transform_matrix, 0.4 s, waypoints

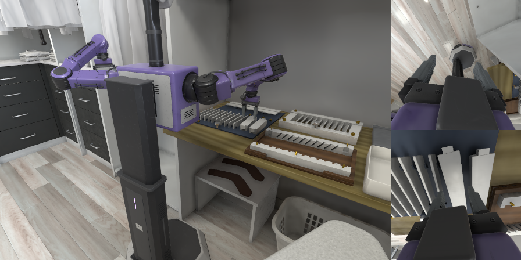R 547 -245 75, 0 0 -100, 3 -100 0, 58. L 147 536 290, 0 0 -100, 77 -64 0, 94. Base. Camera -644 -688 528, 75 53 -40, 57 -82 -2
right matrix: 1.000 0.031 -0.003 0.547 0.031 -1.000 0.002 -0.245 -0.003 -0.002 -1.000 0.075; gripper: 0.058
left matrix: 0.636 0.771 -0.003 0.147 0.771 -0.636 -0.002 0.536 -0.003 -0.001 -1.000 0.290; gripper: 0.094
base: 0.000 0.000 0.000

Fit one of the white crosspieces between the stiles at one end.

right matrix: 1.000 0.031 0.002 0.547 0.031 -1.000 -0.004 -0.245 0.002 0.004 -1.000 0.042
